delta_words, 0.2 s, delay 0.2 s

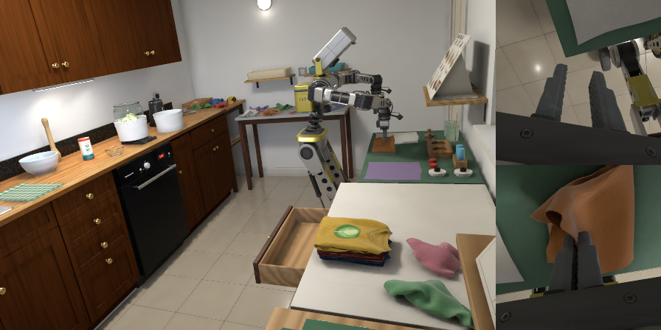R 715 642 2105, -1 100 -1, -36 -1 -93, 2. L 783 549 2453, -1 100 0, -78 0 -63, 24. Base. Camera 1501, -4 31 95, 99 14 0

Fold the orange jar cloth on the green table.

R up 1 near 2 tipaway 0 close 2 L right 0
